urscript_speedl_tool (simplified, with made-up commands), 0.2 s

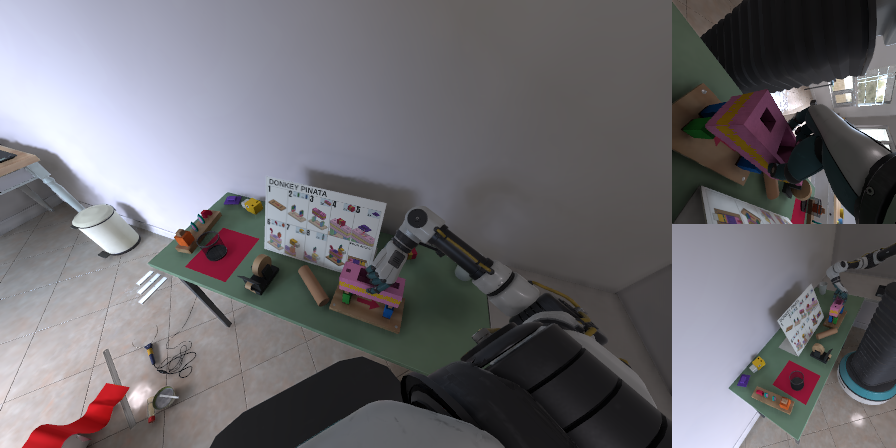R 108 597 343, -46 87 18, -34 1 -94, 35, tips 16 13 125, 15 82 126, 6 45 62, -10 43 56, -22 42 51. Base. Head -25 46. Camera 769, 0 72 69, 100 0 0

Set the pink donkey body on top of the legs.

speedl(in_tool([0.009, 0.000, 0.004, 0.00, 0.00, 0.00]), a=5)
rq_move(202)
set_thumb([0.000, 0.000, 0.000])
set_index([0.000, 0.000, 0.000])
set_middle([0.000, 0.000, 0.000])
set_ring([0.000, 0.000, 0.000])
set_little([0.000, 0.000, 0.000])
set_base([0.000, 0.000, 0.00])
set_head([0.00, 0.00])
